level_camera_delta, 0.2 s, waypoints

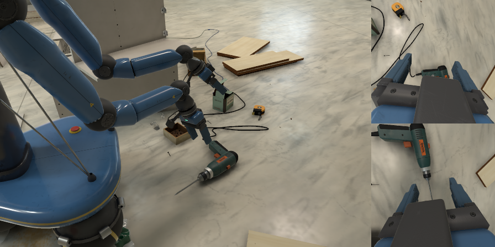R 35 689 926, 34 94 -3, 63 -25 -74, 72. L 124 589 1163, 66 75 10, 30 -14 -94, 94. Camera 921, -2 56 83, 100 4 0

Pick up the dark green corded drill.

R499521500 L500520500
